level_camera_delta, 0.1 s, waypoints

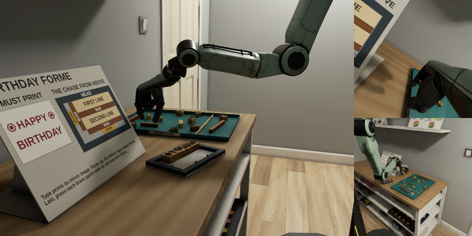R -99 269 1092, -7 100 5, -87 -9 49, 19, tips 19 30 148, 20 83 150, 8 52 89, -13 48 80. Base. Camera 349, 0 24 97, 100 0 0

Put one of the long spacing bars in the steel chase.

R477502570499495499500t500499500i499500500m500500500r500500499
